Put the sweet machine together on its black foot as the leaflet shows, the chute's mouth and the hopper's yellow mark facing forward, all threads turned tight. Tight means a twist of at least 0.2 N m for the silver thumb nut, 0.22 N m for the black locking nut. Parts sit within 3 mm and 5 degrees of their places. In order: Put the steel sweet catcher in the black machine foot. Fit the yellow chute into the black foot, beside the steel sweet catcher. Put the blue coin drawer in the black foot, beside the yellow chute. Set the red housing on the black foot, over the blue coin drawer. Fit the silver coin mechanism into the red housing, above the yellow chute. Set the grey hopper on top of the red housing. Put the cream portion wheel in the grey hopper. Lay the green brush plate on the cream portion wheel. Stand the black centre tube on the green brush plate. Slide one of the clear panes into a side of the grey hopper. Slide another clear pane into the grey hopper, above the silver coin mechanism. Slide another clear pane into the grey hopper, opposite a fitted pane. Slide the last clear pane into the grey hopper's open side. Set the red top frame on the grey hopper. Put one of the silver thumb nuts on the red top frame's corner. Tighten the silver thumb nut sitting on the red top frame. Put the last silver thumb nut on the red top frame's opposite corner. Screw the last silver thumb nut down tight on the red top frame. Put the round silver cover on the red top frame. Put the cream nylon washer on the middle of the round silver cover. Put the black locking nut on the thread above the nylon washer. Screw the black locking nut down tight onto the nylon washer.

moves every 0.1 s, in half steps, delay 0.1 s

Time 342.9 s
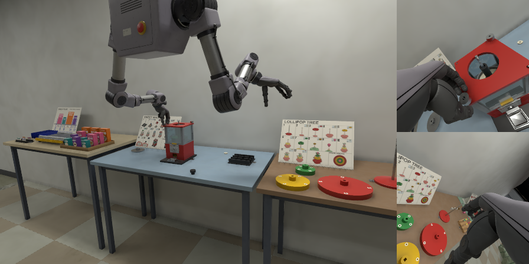C511 R596523546534592481594469518096t515488623i526605624m505606625r484606622l460602603e528516479 L438565659501600498494498400031t515476624i523430625m505430625r489460566l473463559e398515563

L500498502503384504500
L500500502501384504500
L501500504501386504500
L500500502501386504500
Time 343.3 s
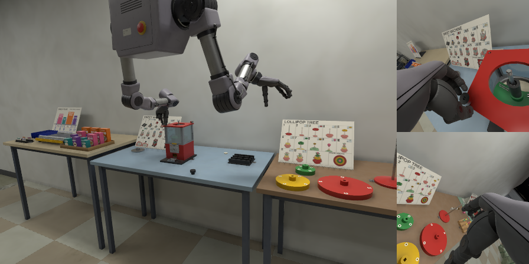C511 R597523546534592481594469518096t515488623i526605624m505606625r484606622l460602603e528516479 L438565660501600499571499430031t515476624i523430625m505430625r489460566l473463559e419516568

L500498500500386502500
L500498500500386502500
L498498502500384502500
L498498502498384502500
